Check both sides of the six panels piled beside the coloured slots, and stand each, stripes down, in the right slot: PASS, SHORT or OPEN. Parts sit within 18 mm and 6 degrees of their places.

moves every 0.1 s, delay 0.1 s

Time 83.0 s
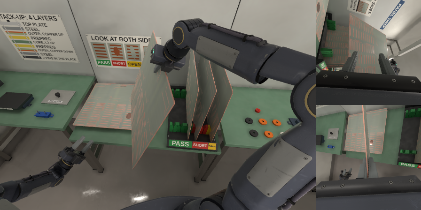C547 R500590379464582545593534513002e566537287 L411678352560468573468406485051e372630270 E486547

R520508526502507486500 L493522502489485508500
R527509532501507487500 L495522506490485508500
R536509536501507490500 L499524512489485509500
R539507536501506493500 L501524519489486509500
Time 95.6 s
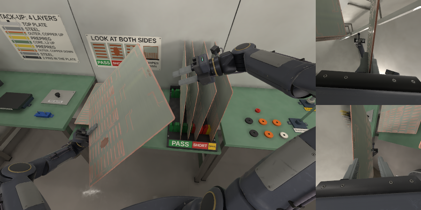C547 R518590369415550517553583519046e578540283 L430652356570432523435427479002e385636288 E486547

R459493502505505492500
R459510495504504494500
R460523494
R467528495
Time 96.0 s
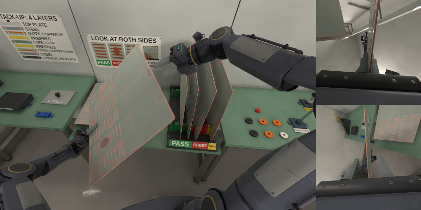C547 R501586372423558527563574521046e575539284 L430652356570432523435427479002e385636288 E486547

R474524496500500500460
R480519496500500500460
R484514497500500500460
R492508498500500500463
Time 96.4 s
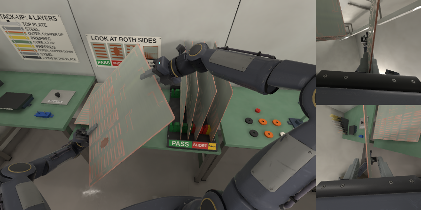C547 R489596370424559527564574521037e573540289 L430652356570432523435427479002e385636288 E486547

hold
R501499498
hold
hold
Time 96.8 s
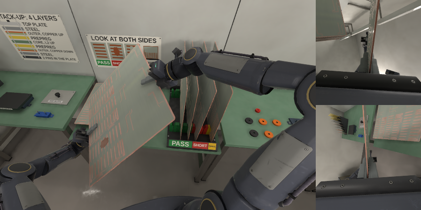C547 R486598370424559527564574521002e573541291 L430652356570432523435426479002e385636288 E486547

hold
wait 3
R502500499
hold
L500497499501500496500
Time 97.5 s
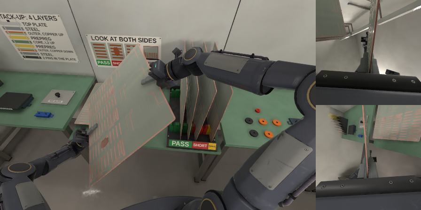C547 R487599370424559527564574521002e573541291 L430652356570432523436426479002e385636288 E486547

hold
hold
L500498498500500499540
L500498498500500499540
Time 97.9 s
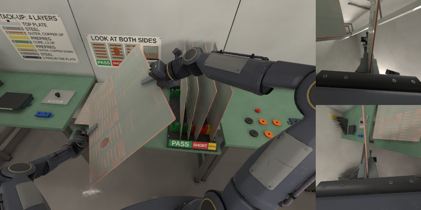C547 R487599370424559527564574521002e573541291 L430652356570432523436426479002e385636288 E486547

L501499499501500499540
L501499499501500499540
L501499499500500499535
hold
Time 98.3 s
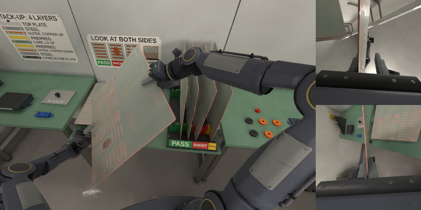C547 R487599370426561527567571521002e572541291 L430652356570432523435427479042e385636288 E486547

R499495499
hold
R501495499 L499501498500500501500
R508489501 L493507497498497502500
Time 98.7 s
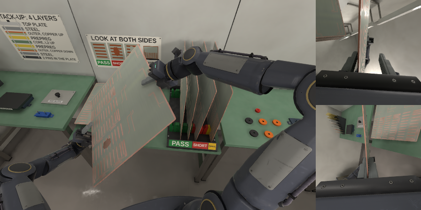C547 R487599370426561527566572521002e573541291 L429652356570432523435427479052e385636288 E486547

R516481503500500503500 L485515496495493504500e490503486
R520474501501502500500 L477524495492489507500e486503480
R519470496503503497500 L472530494490486508500
R508475487504504493500 L474530493489485509500
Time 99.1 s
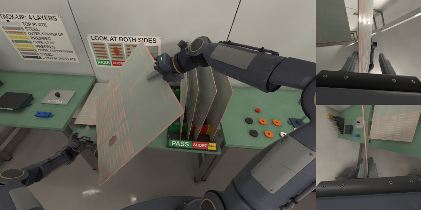C547 R494591370429565529571568520002e573539285 L421662355570441539444420479052e379637280 E486547

R498484479503505489500 L480528494489485509500
R489491476502505488500 L485525496490486509500
R487494476501504489500 L488525497489485509500
R485496477500504490500 L489523497489485509500
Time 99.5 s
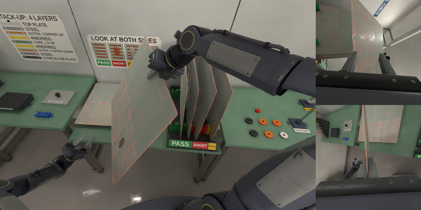C547 R492587362449577538586549516002e572537279 L413673353566457562459410481052e374634272 E486547

R485497477500506491500 L491523496489485509500
R485498477500507492500 L492522498490486509500
R485499476500509492500 L492523500489486509500
R485500475498511492500 L494523505489486509500e495497488
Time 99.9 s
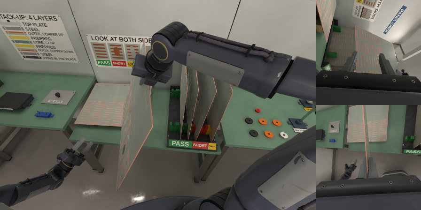C547 R486587353470585544595532504002e568536281 L409683353555476580474404489052e371630266 E486547

R485501475497514492500 L496524510489485509500e497501492
R486501476498515494500 L499524518490485508500
R486501477498516494500 L502525525489485508500
R487500479498516496500 L506525535490486508500
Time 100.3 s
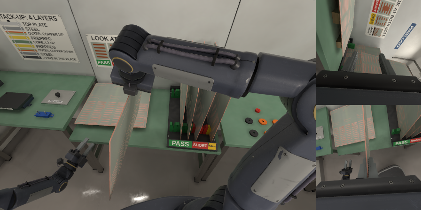C547 R480588344492589546596518481002e558536287 L408694360538495592487401500052e371631265 E486547

R488501480498517496500 L511525544490487508500
R490501482498517497500 L513525551491488508500
R491501483498517497500 L513523552492489507500
R492501483498517498500 L512523551492489506500e526523531
